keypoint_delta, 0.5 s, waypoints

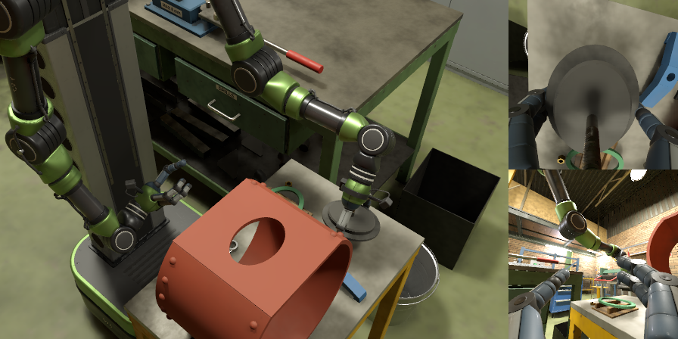R -178 1060 972, 79 -58 19, 15 -11 -98, 68, tips 0 -43 145, 12 42 146, -12 42 146. L 250 1099 850, 1 100 -2, -56 -1 -83, 105, tips 0 61 145, 12 -61 147, -12 -61 147. Base. Camera 1169, 1 73 68, 100 -1 0

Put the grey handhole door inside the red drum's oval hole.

R499500500500500505501499496t500500500i500500500m500500500 L481487518509500509498501480t500468500i500526501m500526501 B500500500
